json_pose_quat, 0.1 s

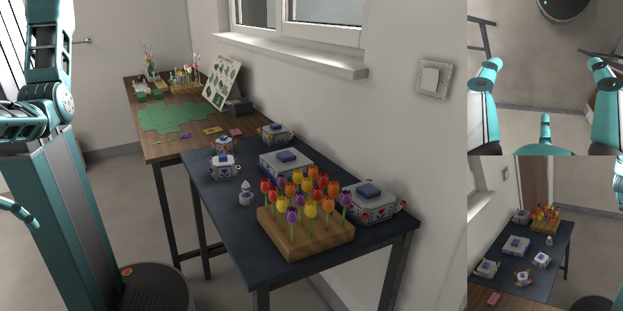R 83 -484 250, 0 0 -100, 100 0 0, 148, tips 0 -84 153, 73 42 153, -73 42 153. Base. Camera 543 -857 608, -5 89 -46, 100 2 -7
{"arm": {"position": [0.083, -0.484, 0.250], "rotation": [0.000, 0.707, 0.707, 0.001], "gripper": 0.148, "thumb": [0.000, -0.084, 0.153], "index": [0.073, 0.042, 0.153], "middle": [-0.073, 0.042, 0.153]}, "base": [0.000, 0.000, 0.000]}

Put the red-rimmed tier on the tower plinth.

{"arm": {"position": [0.087, -0.483, 0.251], "rotation": [0.000, 0.707, 0.707, 0.000]}, "base": [0.000, 0.000, -0.033]}
